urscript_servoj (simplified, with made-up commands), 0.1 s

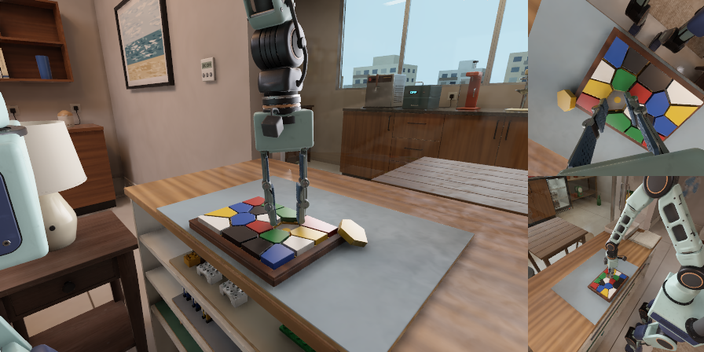R joints 2 37 4 122 -15 20 -36, 439 -2 63, 3 -4 -100, -77 63 -5, 38. Torso joints 416. Base. Camera 105 -328 271, 62 73 -29, 76 -66 -2
servoj([0.0408, 0.6474, 0.0737, 2.1330, -0.2560, 0.3431, -0.6266])
rq_move(185)
set_torso([0.416])
set_base([0.000, 0.000, 0.0000])

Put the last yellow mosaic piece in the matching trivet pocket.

rq_move(190)
